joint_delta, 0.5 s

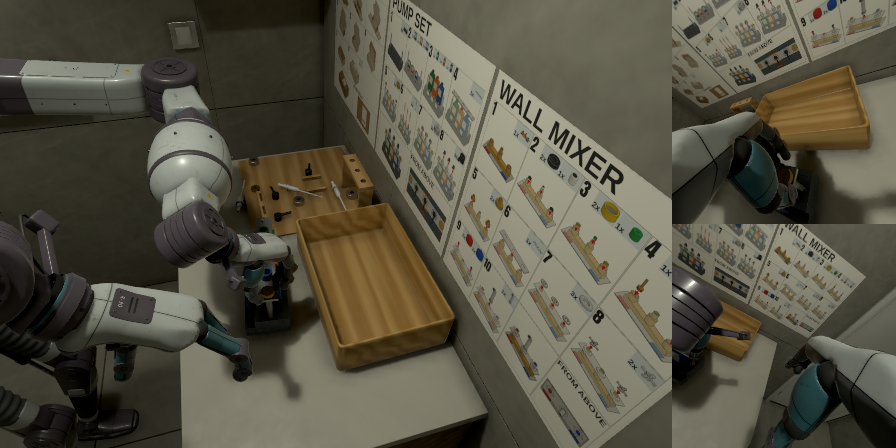R joints 61 61 -17 125 60 -99 38, 613 -354 1210, 1 0 -100, 100 0 1, 119, tips 21 -14 152, 30 130 154, 6 130 154. L joints 102 12 -92 94 53 -108 121, 706 -98 1027, -1 -1 -100, -74 -68 1, 39, tips 21 -28 153, 34 -88 154, 9 -88 154. Torso joints 515. Camera 765 -637 1711, 10 72 -69, 99 -11 2

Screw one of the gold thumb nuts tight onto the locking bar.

R502499500500500499500500t500500500i500500500m500500500 L532523464539508569450494t501492499i500502500m500503499
